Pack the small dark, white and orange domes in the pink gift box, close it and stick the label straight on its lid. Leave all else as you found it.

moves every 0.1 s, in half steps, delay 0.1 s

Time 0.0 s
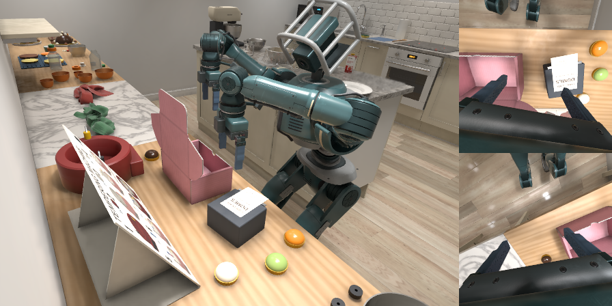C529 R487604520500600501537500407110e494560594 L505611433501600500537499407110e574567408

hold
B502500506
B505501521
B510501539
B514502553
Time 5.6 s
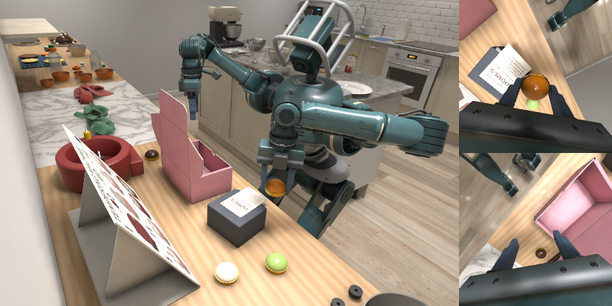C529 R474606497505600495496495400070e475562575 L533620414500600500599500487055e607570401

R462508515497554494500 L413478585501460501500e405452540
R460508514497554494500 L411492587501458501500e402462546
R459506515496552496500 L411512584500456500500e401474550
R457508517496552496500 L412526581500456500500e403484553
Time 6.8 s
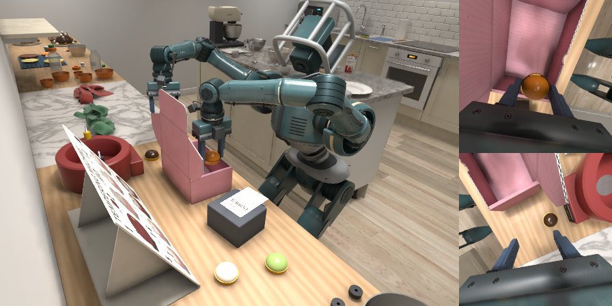C529 R445615506502598482405496469070e474567585 L491624453500600500583500556055e560559425

R459564481496550496500
R466570477497548497500
R475562477497538497500e482532479
R480548480499526499500e483530480
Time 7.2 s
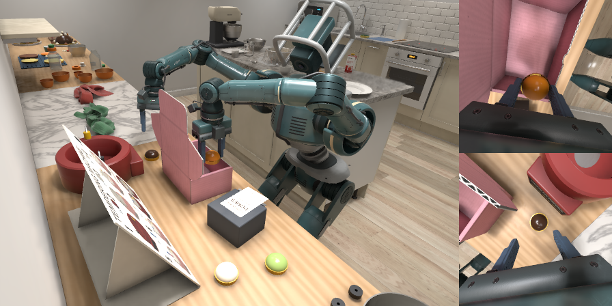C529 R436628502498598480400499506070e471570581 L491624453500600500583500556055e560559425

R489528489499514499500
hold
hold
hold
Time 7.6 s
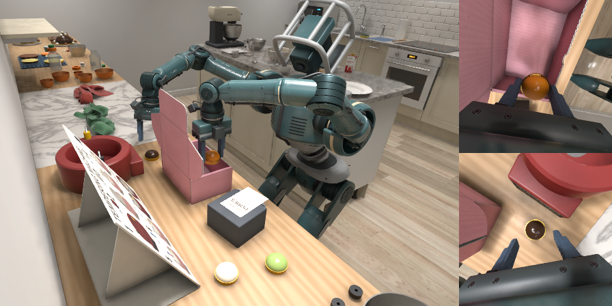C529 R434635500496598479402500519070e469574578 L491624453500600500583500556055e560559425

R499514499 L496518499
R500530497 L492538497
R501542496 L487560496
R501544496500500500497 L487574496
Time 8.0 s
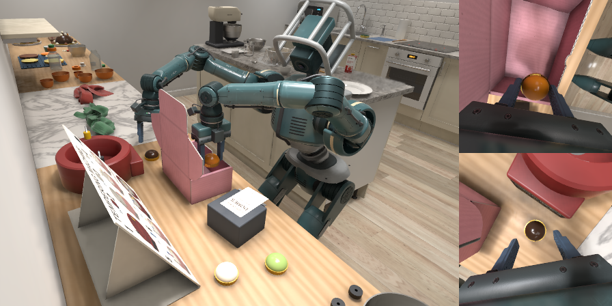C529 R434638499496598479402500518070e468575578 L490628453500600500583500556055e558561425

R500540494 L492576497e483526497
R500536494500500500497 L499568499
R500528494 L500550500
R500522494500500500497 L500534500
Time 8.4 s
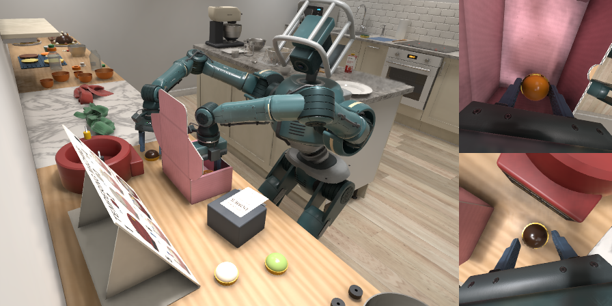C529 R434647498496598479402500519064e467579577 L488643452500600500583500556055e554567424

R500512497 L500524500
R500504500500500500497 L500518500500500500511
L500510500
R500500500500500500497 L500504500
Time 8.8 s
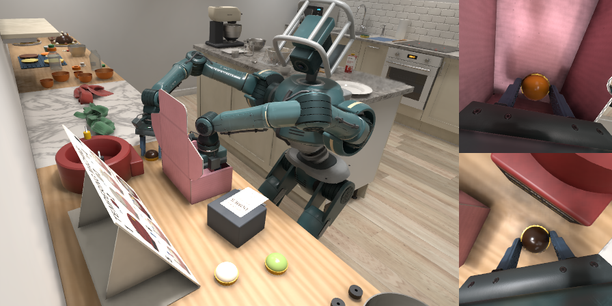C529 R434650497496598479402500518058e466580576 L488650452500600500583500556060e553570423

hold
R500500500500500500497
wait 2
R500472500 L500472500
R501440501500498500500 L500440500500500500504
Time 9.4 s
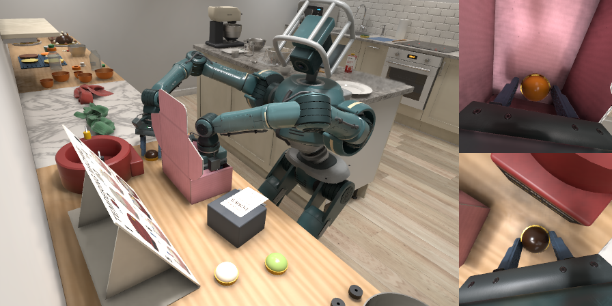C529 R434650497496598479402500518055e466580576 L488650452500600500583500556066e553570423

R510404504500494500500e515462510 L500404500
R523386512500490500500e521454519 L503384497
R544384524500488500500e527456536 L516378479
R566396539500486500500e529464553 L530386456
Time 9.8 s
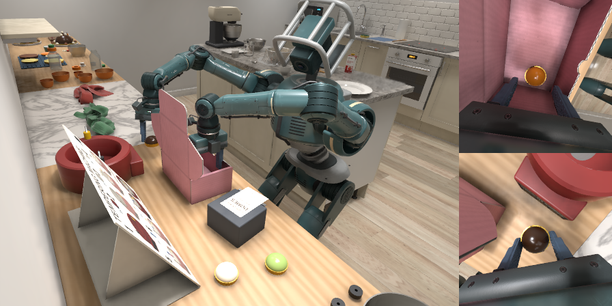C529 R436632499497598479401500515055e469573579 L488632452500600500583500556070e557563425

R590420549500484500500e530478568 L549414430500502500500
R606446556500482500500e532490578 L563446404
R617470559500480500500e530504579 L572478390
R623486548501478499500e526508564 L572498385
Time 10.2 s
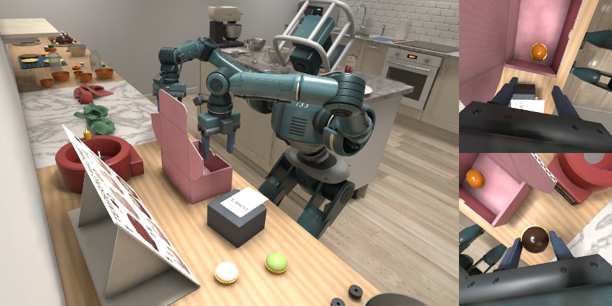C529 R453614509499598479400499503055e476568593 L498613438500600500583500556070e571557419

R616502504501476499500e513496519 L565512380
R599514453501472499500e496476465 L556520378
R560524407501470499500e481466415 L538530373499500501500
R522528380500470497500e473472381 L520540371
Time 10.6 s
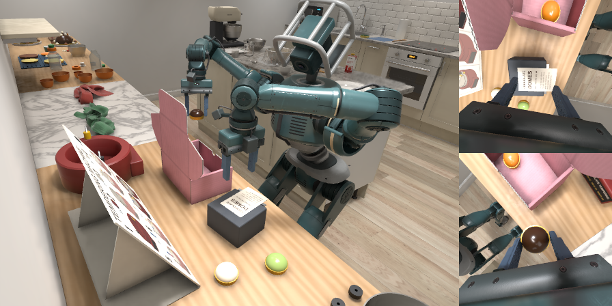C529 R477614511502598479401499486055e479566597 L512614413500600501583500556070e587562408

R496530367500470497500 L496550375
R486530366499468499500 L476558381
R483528371499466501500 L463560388
R484526378499466501500 L459558398
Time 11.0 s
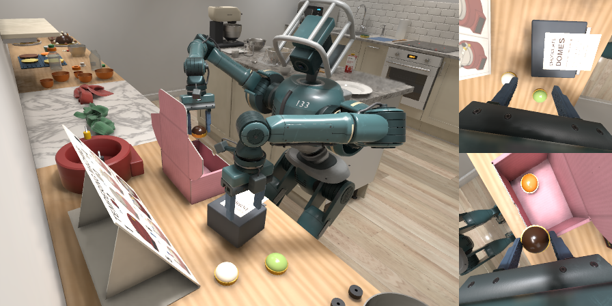C529 R479619484508598481407501464055e474563571 L513624386500600501583500556070e586571403

R487522401499472501500 L463548419
R489518429497480500500 L471534445
R493508462497490500500 L482516473
hold
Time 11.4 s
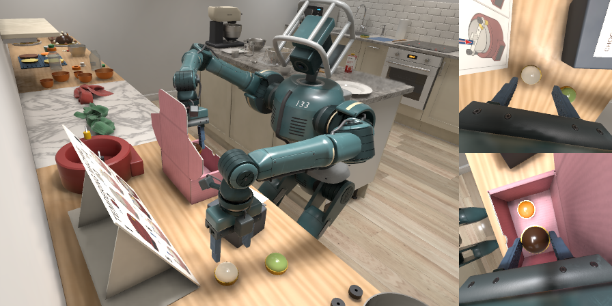C529 R476624463511598483416500445055e473568549 L507635368500600501583499556070e572580404

hold
L499498501
L500500500500498500500
L500500500
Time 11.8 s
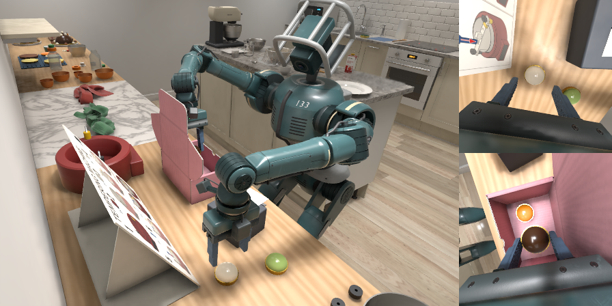C529 R476624462512598482417500444055e473569547 L506635367500600500583500556070e571581405

R501510501 L500508500
R503528503 L497522500
R506548503e494510500 L497538500e499508499
R506566503e493516499 L499546499
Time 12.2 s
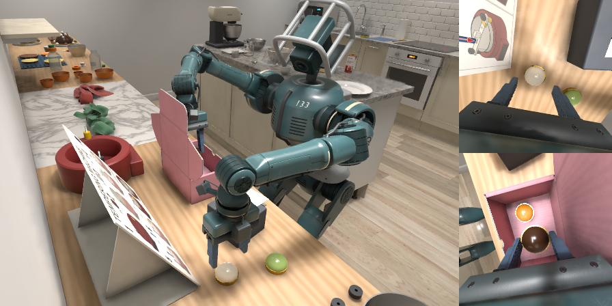C529 R476627462512598482417500444055e472570547 L505637367500600500583500556070e571582405

R504572504 L500544500500500500497
R500570503 L500540500
R500556500 L500532500500500500497
R500540500 L499526499
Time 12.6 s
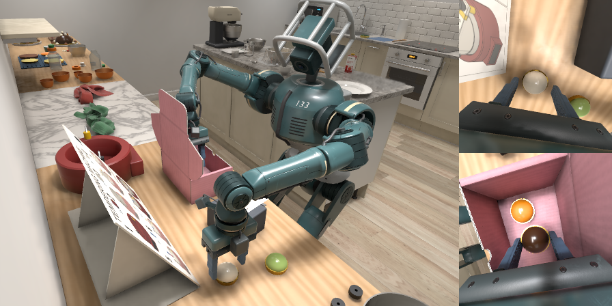C529 R477641463512598482417500444055e471574547 L505647367500600500583500556067e571585404

R500528500 L500518500500500500497
R500522500
R500514500500500500511 L500502500500500500497
R500506500
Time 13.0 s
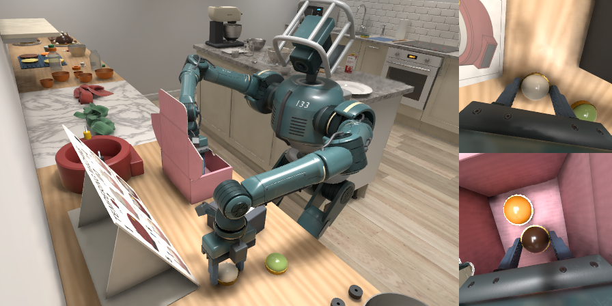C529 R477648463512598482417500444055e469577546 L505651367500600500583500556061e570587404

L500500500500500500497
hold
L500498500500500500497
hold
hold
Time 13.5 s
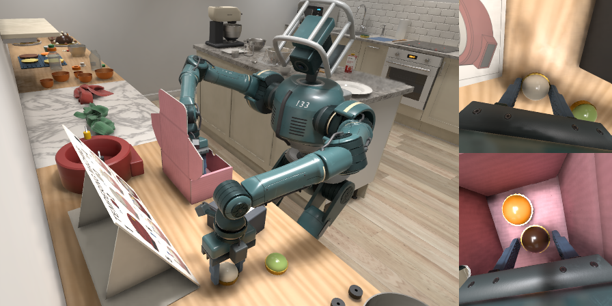C529 R477649463512598482417500444066e469578546 L505651367500600500583500556055e570587404

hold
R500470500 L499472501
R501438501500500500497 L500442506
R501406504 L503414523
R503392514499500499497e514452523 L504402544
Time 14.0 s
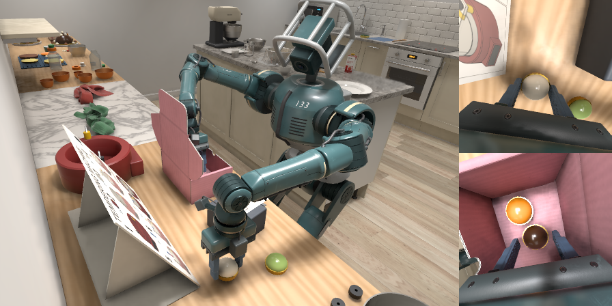C529 R477643463512598482417500444063e470575547 L505645368500600500583500556056e571584404

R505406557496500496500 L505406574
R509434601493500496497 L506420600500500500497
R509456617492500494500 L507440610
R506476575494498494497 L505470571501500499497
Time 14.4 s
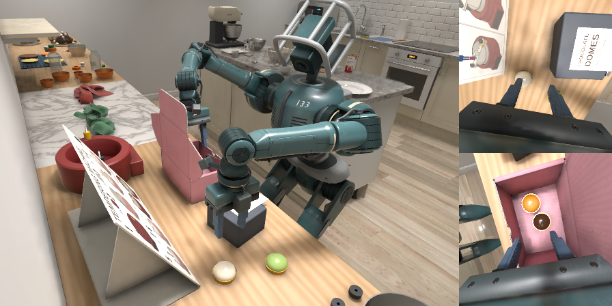C529 R478624474513597479417500444057e471567561 L506626382500600500583500556051e578572405

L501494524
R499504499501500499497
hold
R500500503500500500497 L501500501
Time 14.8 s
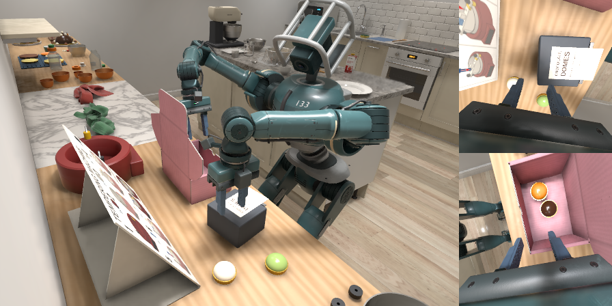C529 R479621483516596477417500444051e471568572 L506622391500600500583500556048e580569406

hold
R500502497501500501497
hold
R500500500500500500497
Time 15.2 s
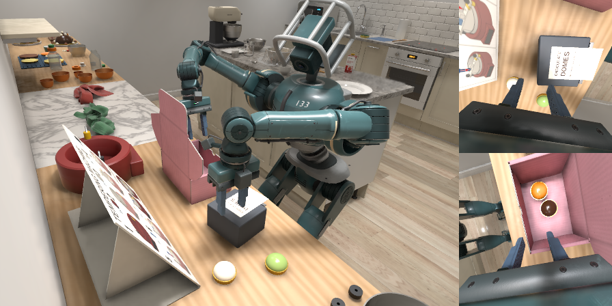C529 R479621483515596477417500444045e471568572 L506622391500600500583500556048e580569406

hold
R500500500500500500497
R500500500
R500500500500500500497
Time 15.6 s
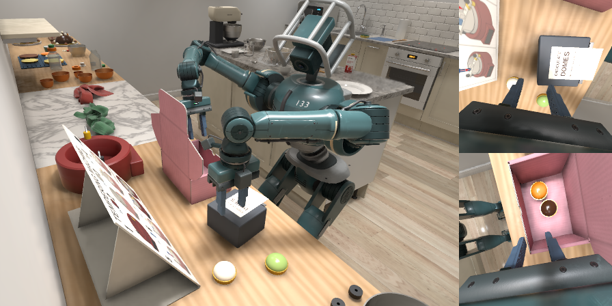C529 R479621483515596477417500444039e471568572 L506622391500600500583500556048e580569406

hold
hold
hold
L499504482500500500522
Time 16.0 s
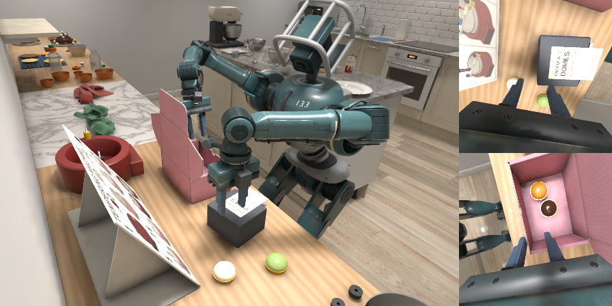C529 R479621483515596477417500444036e471568572 L506622391500600500583500556048e580569406

L496510462
R500500500500500500497 L495520441
L494528428
L492538429
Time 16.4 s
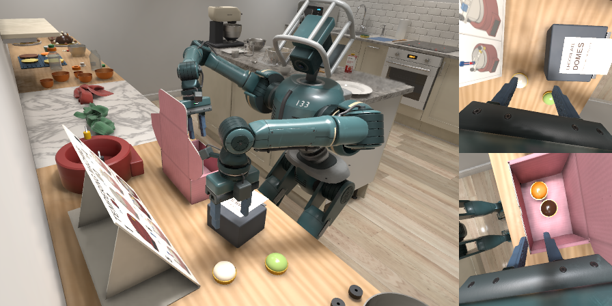C529 R479621484515596477417500444033e471568572 L506625382501600500583499556070e578572405

L491546436
L492542452
L495532466499500501500
R500500500 L496516484
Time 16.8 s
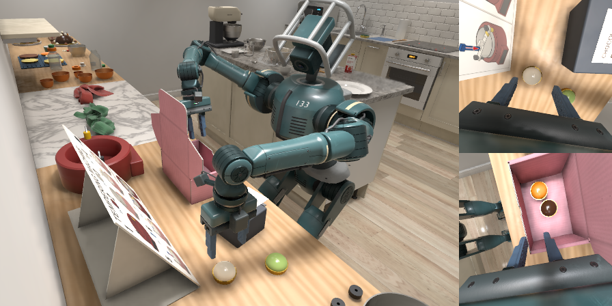C529 R479621484515596477417500444033e471568572 L504633370501600501583499556070e570580406

hold
L500500500
hold
L501502499
L499516499
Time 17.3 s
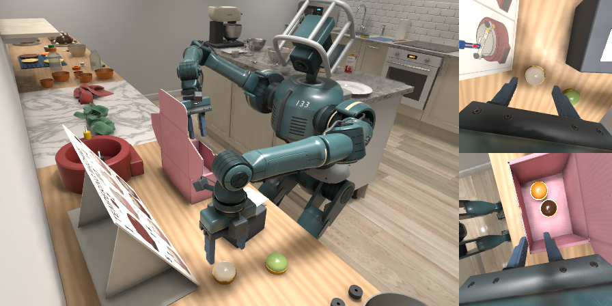C529 R479621484515596477417500444033e471568572 L504635368500600500583500556070e569581406

L499532499
L500544500
L500546500500500500497
L500544500
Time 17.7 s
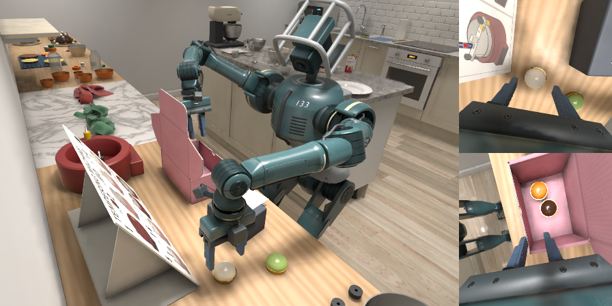C529 R479621484515596477417500444033e471568572 L504641368500600500583500556070e570584405

L499536501
L499530501500500500497
L500522500
L501512499500500500497
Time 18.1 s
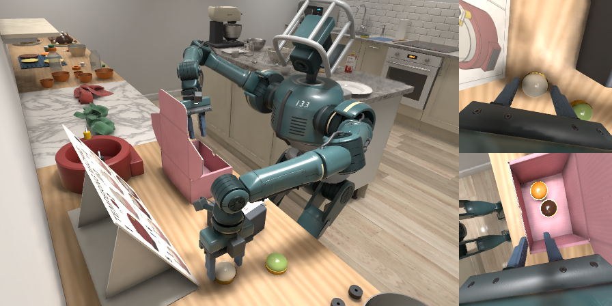C529 R479621484515596477417500444033e471568572 L504649368500600500583500556064e570587404

L500504500
L500502500500500500497
hold
L500500500500500500497
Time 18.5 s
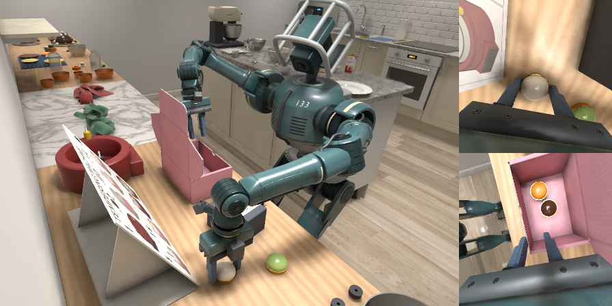C529 R479621484515596477417500444033e471568572 L504650368500600500583500556058e570588404

hold
L500498500500500500497
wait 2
L500500500
R489498508 L500486500
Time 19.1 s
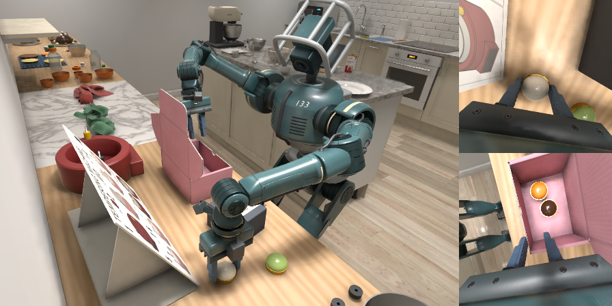C529 R479621484515596477417500444033e471568572 L504650368500600500583500556055e570588404

R466494525499500499500 L500460500
R440488545497500497500 L501428513
R417484561494500497500 L502404534e517444509
R402482571492500494500 L505400559e528434509
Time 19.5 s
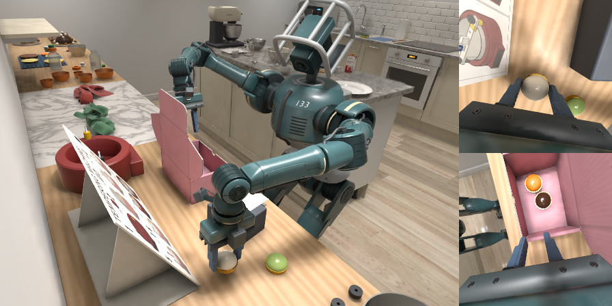C529 R470619490517596476417500444033e470570577 L504640370500600500583500556054e570584404

R393480574489500491500 L508412588
R391476551486500491500 L510432608
R392472516483500489500 L510446619
R411474484485500490500 L510458625
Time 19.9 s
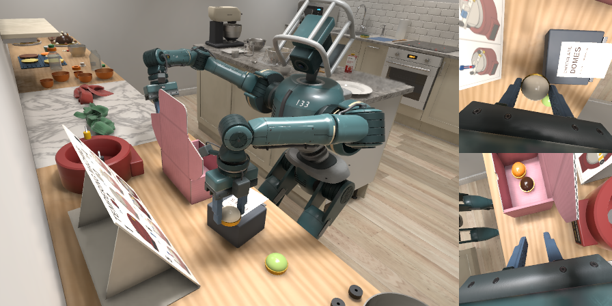C529 R447614502523591467417500444033e470577587 L506622389500600499583500556054e578571406

R438480460486500491500e488498439 L506468629e514462517
R466488460490500496500 L500476632e498462524
R487494479 L490482633e481466530
R499498493 L479488630e463472534
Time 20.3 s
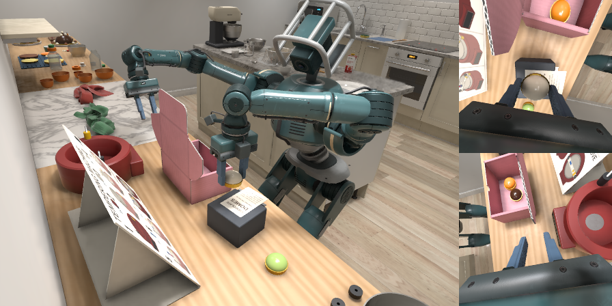C529 R435610496528587459417500444033e467578576 L506616413500600499583501556054e581563409

L468494630e449476542
L455504625e434484550
L442514618e422492557
L434520612e415500564
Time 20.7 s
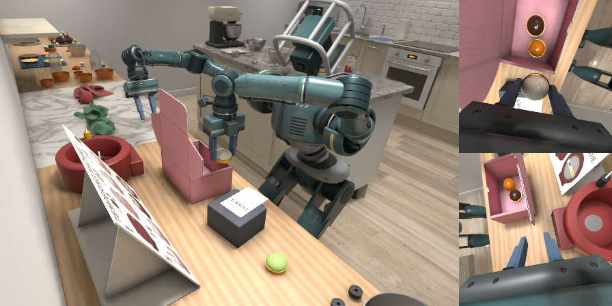C529 R435610495528587459417500444033e467578575 L498615443500600499583500556054e571558418

L428524607e413510571
L425526601e414520576
L426526595e419526580
L436524583e433528574
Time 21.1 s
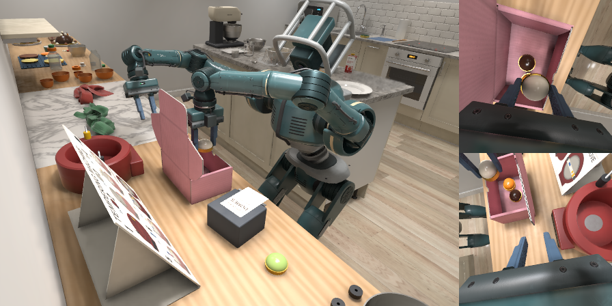C529 R435610495528587459417500444033e467578575 L482620466500600500583500556054e553559433

L450518563e451524562
L470510538
L486504514500500500500
hold
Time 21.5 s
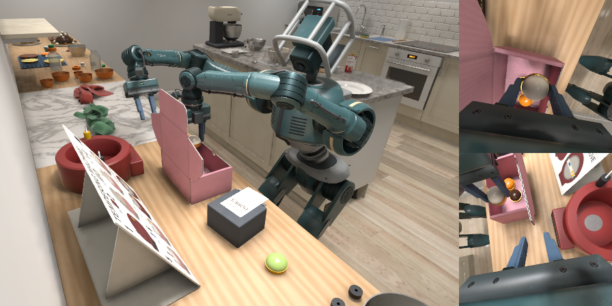C529 R435610495528587459417500444033e467578575 L473624478500600500583500556054e542564446

hold
L501500499
L500508497
L497526497
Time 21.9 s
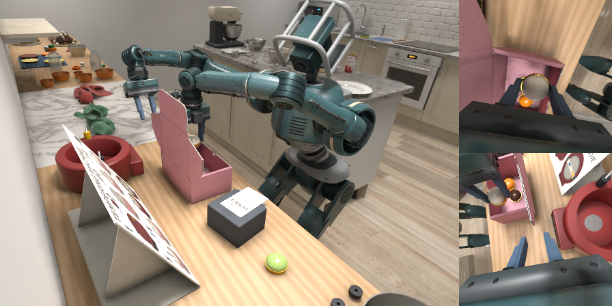C529 R435610495528587459417500444033e467578575 L473624478500600500583500556054e541565447

L494550497
L493570496
L496576496
L497572497
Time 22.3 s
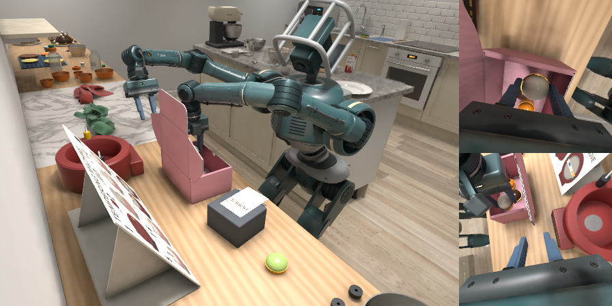C529 R435610495528587459417500444033e467578575 L472636477500600499583500556054e539569445

L500558500
L500544500
L500530500501500501500
L500522500
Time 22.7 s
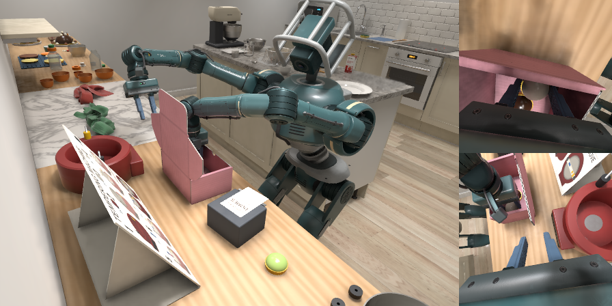C529 R435610495528587459417500444033e467578575 L472647477500600500583500556054e537575444

L500514500500500500511
L500506500
hold
hold
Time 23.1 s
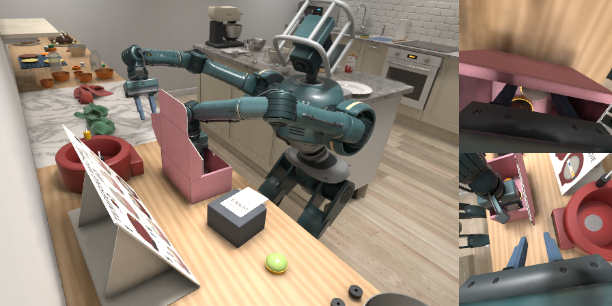C529 R435610495528587459417500444033e467578575 L472650477500600500583500556065e537576444

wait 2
L500472500
L500442500500500500468e510468507
L500410500
L506396494
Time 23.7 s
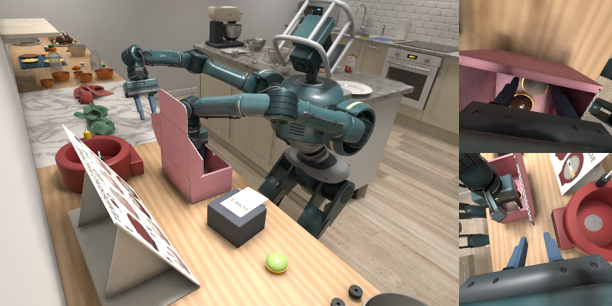C529 R435610495528587459417500444033e467577575 L472644477500600500583500556065e538573444

L527408459501500501500
L555436421504500501500
L570456400507500504500
L573466397508500506500e594474405
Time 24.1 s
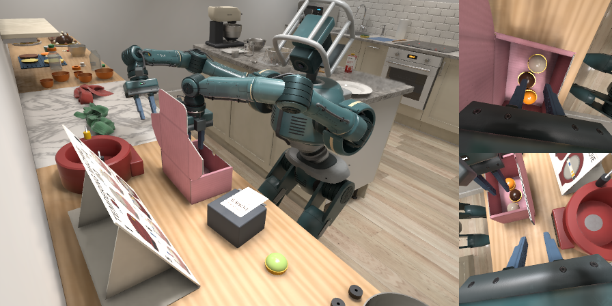C529 R435610496528587459417500444033e467577575 L476627471499600500583500556034e546564437

L572470399510500507500e601486412
L572470399514500509500e606500413
R500500500 L569472396518502510500e608514419
L563472393520502512500
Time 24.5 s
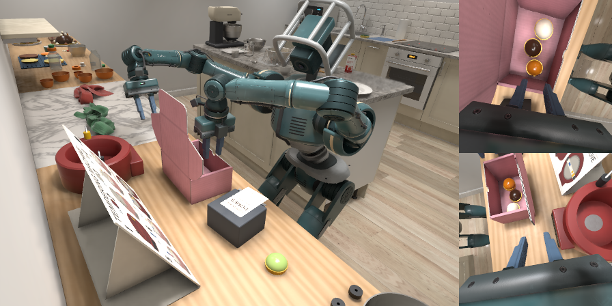C529 R435610495528587459417500444033e467578575 L493618447493599509583500556033e568561417

L551472389521500513500
L529472390524500516500
L485478399525500517500
L444486420525500517500
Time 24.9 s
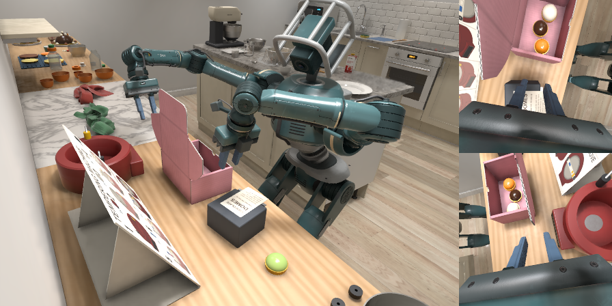C529 R435610495528587459417500444033e467578575 L504612424483595525583500556033e588568404

L428494447522500514500
L439498470517500511500e448516509
L465498487508500506500
hold
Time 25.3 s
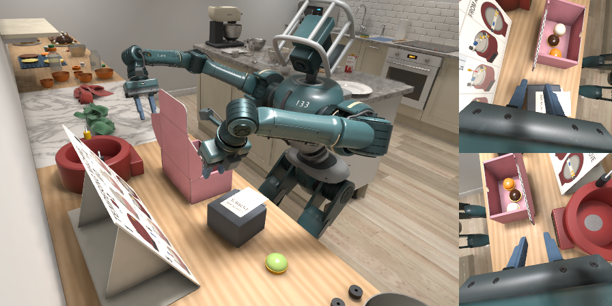C529 R435610495528587459417500444033e467578575 L492610411473587541583500555033e580575403

hold
hold
hold
R499500496 L497500497 B499499500
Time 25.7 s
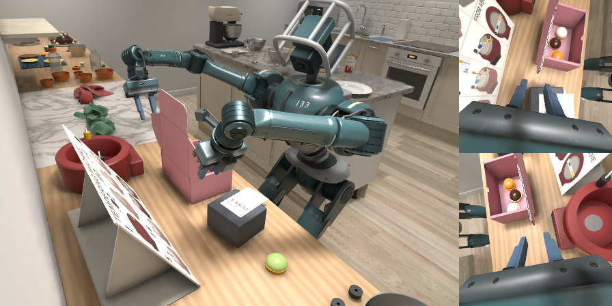C529 R435610495528587459417500444033e467578575 L491610410472587542583500556033e578575404

R497500491 L497500491 B497498500
R496500487 L496500487 B495496500
R495500483 L496500484 B493494500
R493500479 L495500480 B491493500
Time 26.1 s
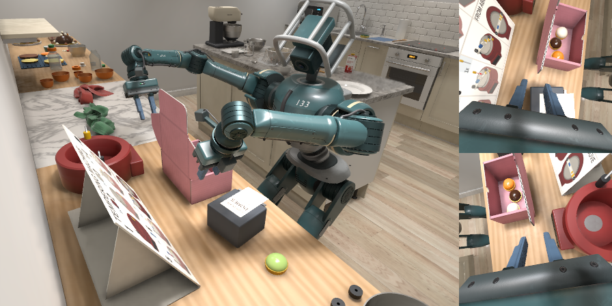C529 R435610495528587459417500444033e467578575 L491610410472587541583500556033e578575406

R493500476 L493500476 B490492500
R493498473 L490500473 B489491500
R490500470 L490502470 B489490500
R490502470 L492500472 B488490500
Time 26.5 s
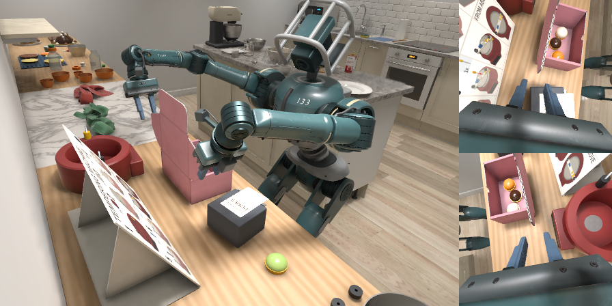C529 R435610495528587459417500444033e469578574 L491610410472587542583500556033e576576412

R492502472 L492500472500498500500 B488490499
R493500473 L492500472 B489491499
R492498474 L492500474 B490492500
R493500476 L493502479 B491493500
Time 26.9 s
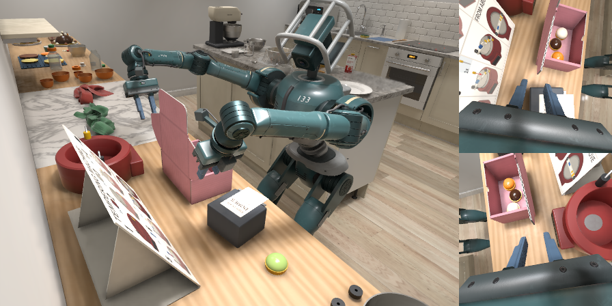C529 R435610496528587459417500444033e471578572 L491610410472587541583500556033e572577420

R495500480 L496502482 B493494500
R496500487 L497500486 B495496500
R497500491 L496500490 B497497500
hold
